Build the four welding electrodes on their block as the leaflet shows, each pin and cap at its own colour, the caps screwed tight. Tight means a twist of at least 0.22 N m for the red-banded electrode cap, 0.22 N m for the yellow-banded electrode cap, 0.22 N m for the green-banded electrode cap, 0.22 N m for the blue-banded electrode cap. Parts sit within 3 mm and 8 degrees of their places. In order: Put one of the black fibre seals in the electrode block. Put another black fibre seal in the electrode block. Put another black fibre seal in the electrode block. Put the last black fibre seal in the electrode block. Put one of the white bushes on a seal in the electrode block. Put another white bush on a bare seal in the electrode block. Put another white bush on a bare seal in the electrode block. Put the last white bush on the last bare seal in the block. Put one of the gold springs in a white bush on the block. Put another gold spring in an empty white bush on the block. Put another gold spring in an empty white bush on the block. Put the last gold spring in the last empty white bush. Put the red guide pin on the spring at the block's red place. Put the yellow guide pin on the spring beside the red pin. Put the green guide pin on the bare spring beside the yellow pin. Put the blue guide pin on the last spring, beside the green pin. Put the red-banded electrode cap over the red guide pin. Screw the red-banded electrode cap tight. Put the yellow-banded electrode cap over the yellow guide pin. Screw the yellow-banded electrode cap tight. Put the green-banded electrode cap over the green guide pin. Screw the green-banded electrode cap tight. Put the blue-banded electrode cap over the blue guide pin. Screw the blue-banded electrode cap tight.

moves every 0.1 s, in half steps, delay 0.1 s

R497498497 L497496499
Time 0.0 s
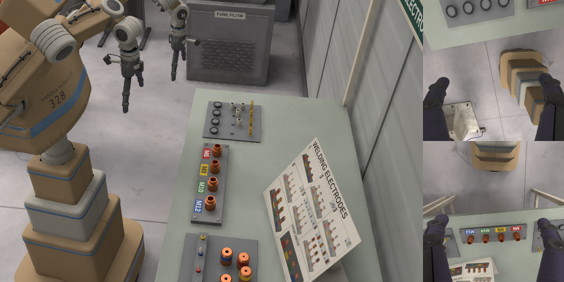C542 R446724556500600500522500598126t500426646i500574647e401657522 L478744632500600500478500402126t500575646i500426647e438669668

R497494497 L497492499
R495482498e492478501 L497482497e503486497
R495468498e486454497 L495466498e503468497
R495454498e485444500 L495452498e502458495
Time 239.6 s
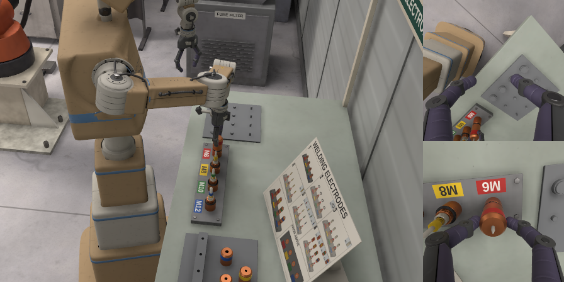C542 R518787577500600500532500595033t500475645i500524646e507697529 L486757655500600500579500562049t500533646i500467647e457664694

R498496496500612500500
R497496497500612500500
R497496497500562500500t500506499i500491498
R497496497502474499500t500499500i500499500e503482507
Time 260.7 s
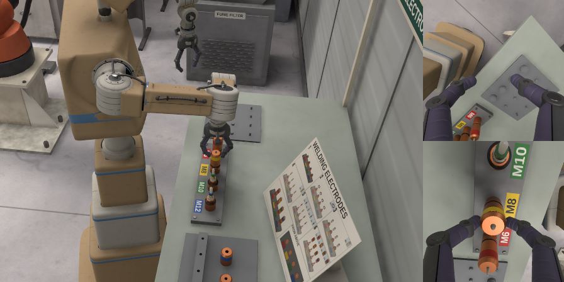C542 R516786555500600500401500513032t500475646i500524646e514692507 L486756655500600500579500562049t500533646i500467647e457664694

R497498497500610500500
R497498497500610500500e499504498
R498498496502610499500e500502500
R499498498500608500500e500498504
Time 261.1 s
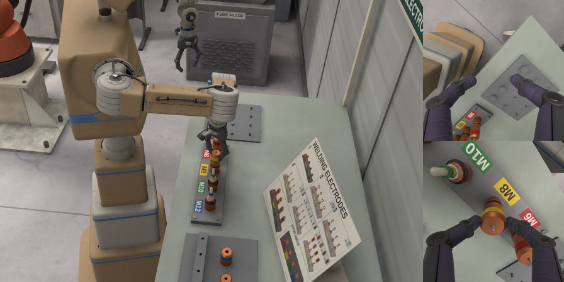C542 R516786555500600500435500576032t500475646i500524646e514693507 L486757655500600500579500562049t500533646i500467647e457664694

R497498499500612500500e499502503
R497498497502612499500e501498502
R497498497502608499500
R498496496500608500500e500500500
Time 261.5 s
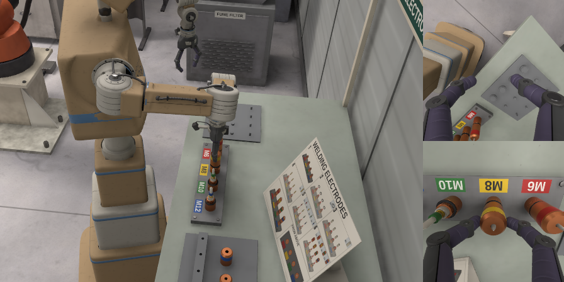C542 R516786555500600500512500599032t500475646i500524646e514692507 L486757655500600500579500562049t500533646i500467647e457664694

R498498496500612500500e500498504
R497498499502612499500
R497498499502594499500t500505498i500492498
R498498496500516500500t500502500i500497500
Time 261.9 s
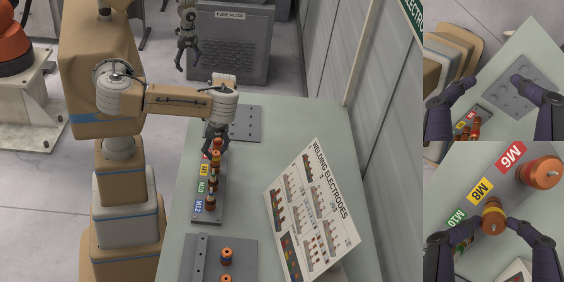C542 R516786555500600500586500552032t500475646i500524646e514694507 L486757655500600500579500562049t500533646i500467647e457664694

R498498496500434500500t500499500i500501500e502484506
R497498499500396500500t500497500i500503500
R497498499500392500500t500495500i500504500
R498498496500390500500e501476508
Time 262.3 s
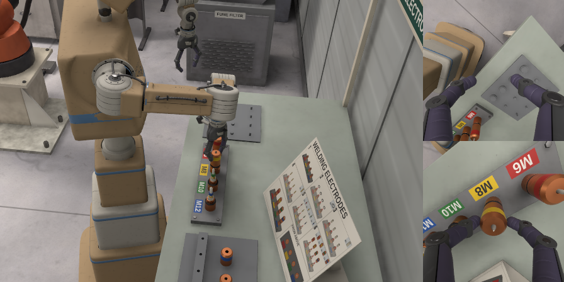C542 R516786555500600500562500578036t500473646i500526647e515692507 L486757655500600500579500562049t500533646i500467647e457664694

R498498496500388500500
R498496496500390500500i500502500
R499498498500390500500
R497496499500388500500e499472518
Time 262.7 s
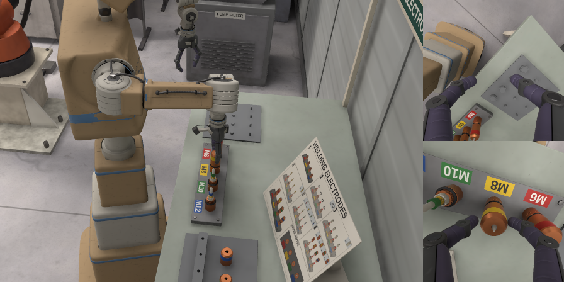C542 R516786555500600500485500599042t500470646i500529647e515687509 L486757655500600500579500562049t500533646i500467647e457664694

R497496499500388500500
R498498496501390502500
R498498496500390500500
R498498496500390500500
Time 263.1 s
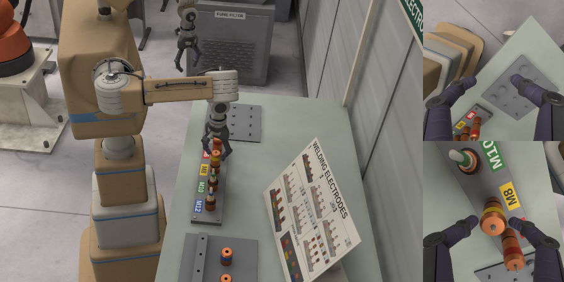C542 R516786555499600500411499546043t500470646i500530647e515682512 L486757655500600500579500562049t500533646i500467647e457664694

R499496498500388500500
R497496499500388500500e498492510
R497498497500392500500e498502505
R498498496500390500500e500506500
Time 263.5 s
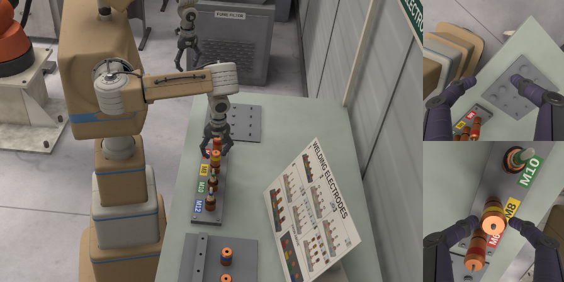C542 R515786555500600499406499465043t500470646i500530647e514678515 L486757655500600500579500562049t500533646i500467647e457664694

R498498496500388500500
R498498496500388500500e502500499
R497498499500390500500
R497498499500388500500e502502499
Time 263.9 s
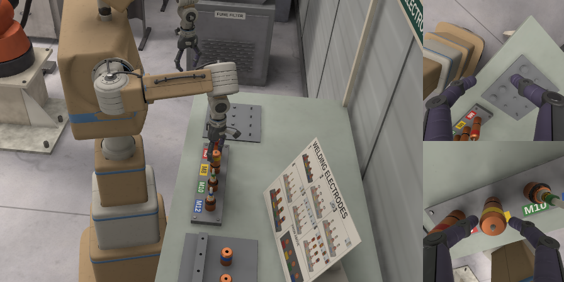C542 R516786555500600499463499407043t500470646i500530647e514678515 L486757655500600500579500562049t500533646i500467647e457664694

R499496498502388499500e500508496
R498498496500388500500
R498498496500388500500e500502500
R497496499500392500500e501504497
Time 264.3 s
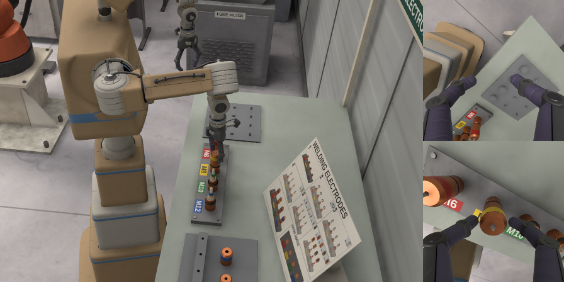C542 R516786555500600499545499411043t500470646i500530647e514678515 L486756655500600500579500562049t500533646i500467647e457664694

R497496497500390500500t500505500i500495500e501502497
R498498496500388500500
R498500496501394502500t500505500i500495500
R499496498500436500500t500503499i500495499
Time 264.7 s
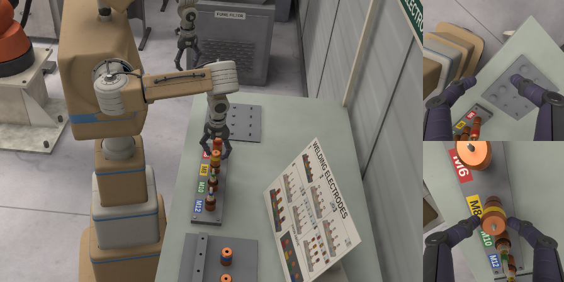C542 R516786555500600500596500472036t500474646i500526647e514678515 L486757655500600500579500562049t500533646i500467647e457664694

R497496499500478500500t500510497i500486496
Rt500516494i500476491
Rt500516495i500476491
R498498496500508500500i500478492
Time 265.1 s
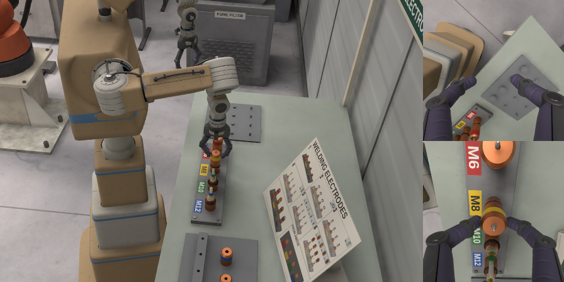C542 R516786555500600500600500491032t500476645i500524646e513676516 L486757655500600500579500562049t500533646i500467647e457664694

R498496496500546500500t500514496i500480493
R498496496502588499500t500513496
R498498496502608499500t500512496i500481494
R498498496500612500500i500482494
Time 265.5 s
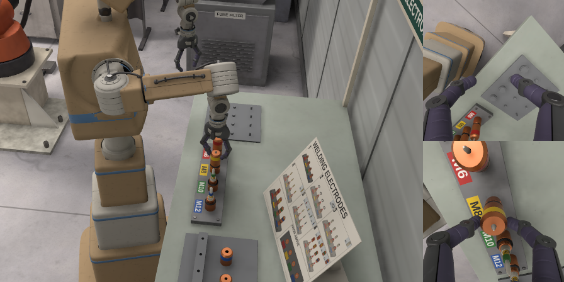C542 R516786555500600500591500459032t500476646i500524646e514678514 L486757655500600500579500562049t500533646i500467647e457664694

R497498499500612500500t500512497i500483495
R497498499499610498500t500511497
R497496497500612500500
R498498496500610500500i500484495
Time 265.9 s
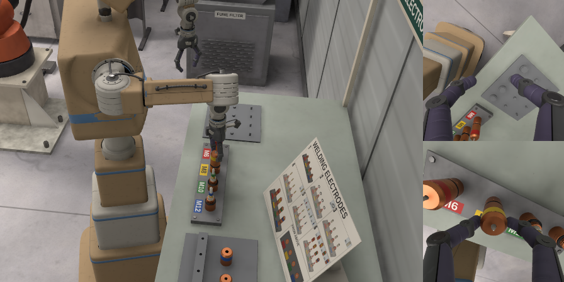C542 R516786555500600500520500402032t500476646i500524646e515684511 L486757655500600500579500562049t500533646i500467647e457664694

R498498496500610500500t500510497i500485495
R497498497500612500500i500486496
R497498497500610500500t500509497i500487496
R498498496500612500500
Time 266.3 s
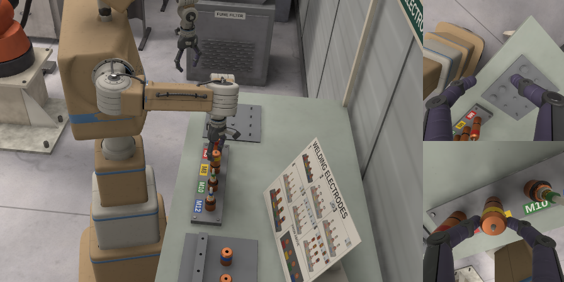C542 R516786555500600500450500413032t500475646i500524646e515689508 L486757655500600500579500562049t500533646i500467647e457664694

R498498496500612500500i500488497e498518501
R497498499500610500500i500487496e500500504
R497498497500610500500
R497498497500612500500e500500504
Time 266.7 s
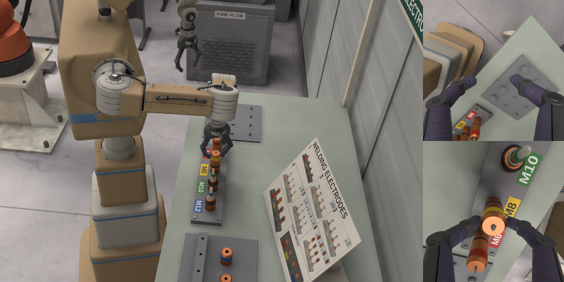C542 R516786555500600500401500490033t500475646i500524646e514692507 L486757655500600500579500562049t500533646i500467647e457664694

R497498497500610500500
R497496497500612500500t500511497i500485496e501496506
R498498496500610500500i500485495
R498498496500610500500e500498500
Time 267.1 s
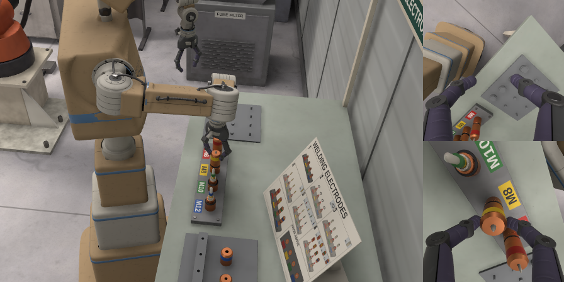C542 R516786555500600500426500567033t500475646i500524646e514693507 L486757655500600500579500562049t500533646i500467647e457664694

R497498497500610500500
R497498497500610500500e500498504
R497498499502612499500
R497496499502610499500e501496502
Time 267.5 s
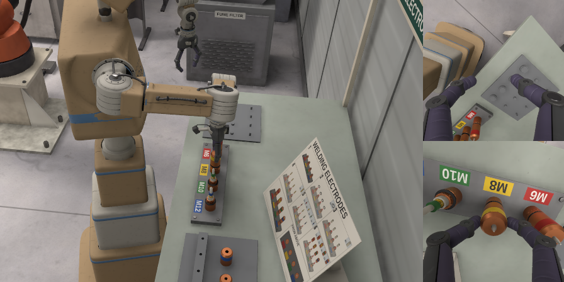C542 R516786555500600500499500600032t500476646i500524646e514693507 L486756655500600500579500562049t500533646i500467647e457664694

R497496497502612499500
R497498499500612500500e499500498
R499498498500614500500e499500503
R499496498500594500500t500507498i500488497
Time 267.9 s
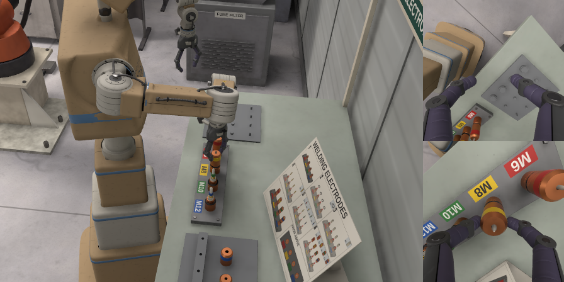C542 R516786555500600500574500567032t500476646i500524646e514693507 L486756655500600500579500562049t500533646i500467647e457664694

R497496499502518499500t500503499i500496499
R498498496502436499500t500499500i500501500
R498498496500398500500t500497500i500503500e503476512
R497496499500390500500t500496500i500504500
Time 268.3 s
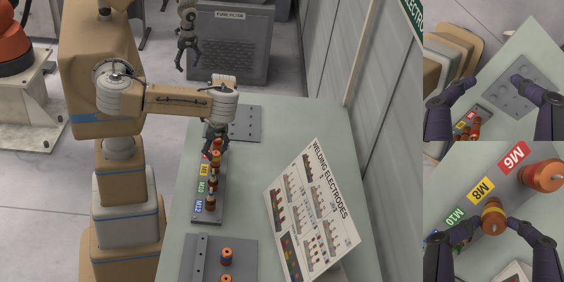C542 R516786555500600500571500571035t500475646i500526646e514693507 L486757655500600500579500562049t500533646i500467647e457664694

R497496499500388500500
R498498496500388500500t500498500
R498498496500388500500t500498500
R498498496500386500500i500501500e499474513
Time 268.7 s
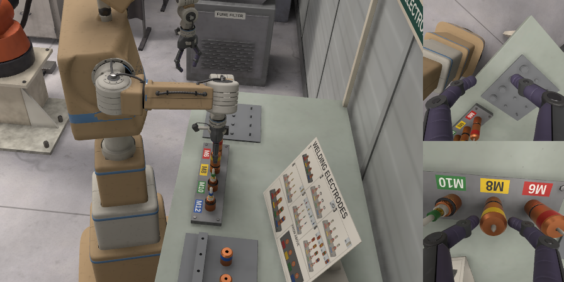C542 R516786555500600500496500600042t500471646i500529646e515688509 L486757655500600500579500562049t500533646i500467647e457664694

R498496496500386500500
R497496499500390500500
R497498499500392500500e500476520
R497498497500390500500
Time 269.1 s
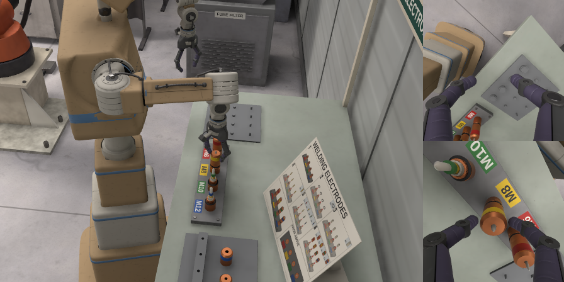C542 R516786555500600500423500563043t500470646i500530646e515683512 L486757655500600500579500562049t500533646i500467647e457664694

R499496498500388500500
R499496498500390500500e498490510
R498498496500392500500e502502499
R498498496500392500500e500506500
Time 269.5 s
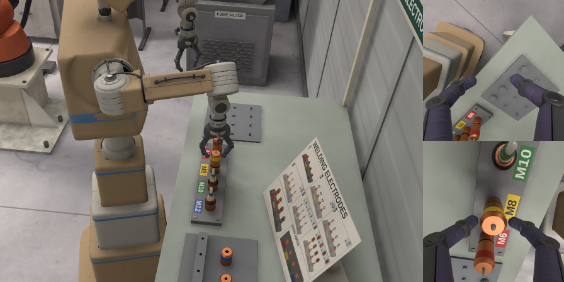C542 R516786555500600500400500494044t500470646i500530646e514678515 L486757655500600500579500562049t500533646i500467647e457664694

R498498496500388500500e499504503
R497498497500390500500e502502499
R497496499500390500500
R499498498500390500500e501500502
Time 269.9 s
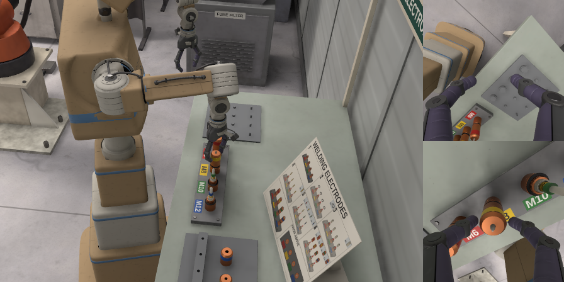C542 R516786555500600499445499417044t500470646i500530646e514679515 L486756655500600500579500562049t500533646i500467647e457664694

R498498496500388500500e501506497
R498498496500392500500e503500497
R499498498502390499500e501502497
R497498499500390500500e502504499
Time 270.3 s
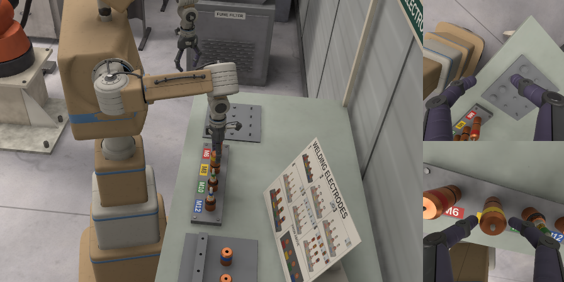C542 R516786555500600499525499403044t500470646i500530646e514679515 L486757655500600500579500562049t500533646i500467647e457664694

R497498497500388500500e500504500
R497498497500390500500t500505500i500495500
R498498496500392500500
R499496498500396500500
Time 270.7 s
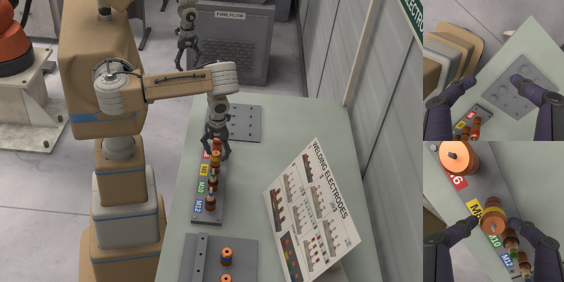C542 R516786555500600500589499454040t500472646i500528646e514678515 L486757655500600500579500562049t500533646i500467647e457664694

R497496499500436500500t500503499i500496499
R497496497501476502500t500510497i500485496
R498498496t500517494i500475491
Rt500518494i500472489
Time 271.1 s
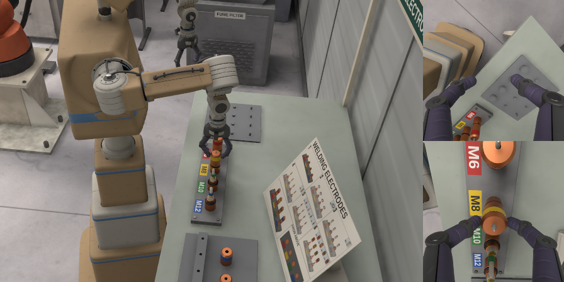C542 R515786555500600500600500491034t500475645i500526646e513675517 L486757655500600500579500562049t500533646i500467647e457664694

R497498499500508500500i500474490
R497498499499546498500t500516495i500476491
R497496497501588497500t500515495i500478492
R498498496502608499500t500513496i500479493
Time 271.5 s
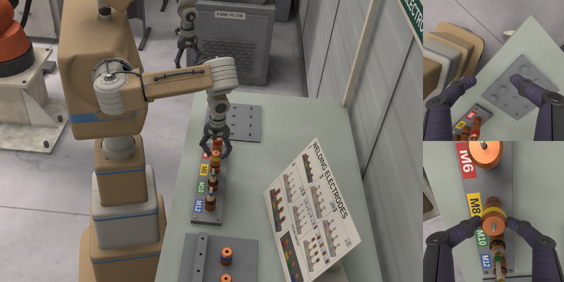C542 R516786555500600500595499469032t500476645i500524646e513676517 L486757655500600500579500562049t500533646i500467647e457664694

R499498498500612500500i500480493
R499498498500610500500t500512497i500481494
R498498496500612500500i500482494
R498498496500610500500
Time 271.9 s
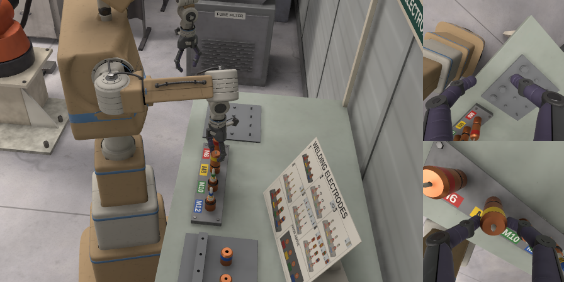C542 R516786555500600500549500413032t500476645i500524646e514682513 L486757655500600500579500562049t500533646i500467647e457664694

R497498499499610498500t500512497i500483495
R497498499499612498500t500511497i500484495
R498498496500612500500t500510497i500485495
R498498496500610500500t500509497i500486495
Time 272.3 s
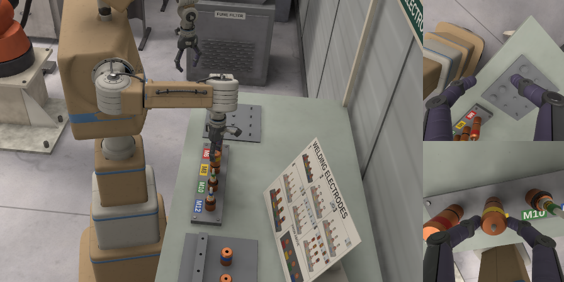C542 R516786555500600500459500409032t500476646i500524646e515687510 L486757655500600500579500562049t500533646i500467647e457664694

R497498497500610500500t500508497i500487496e499518498
R497498497500612500500t500508498
R498498496500610500500
R498498496500610500500t500511497i500485495e499508503
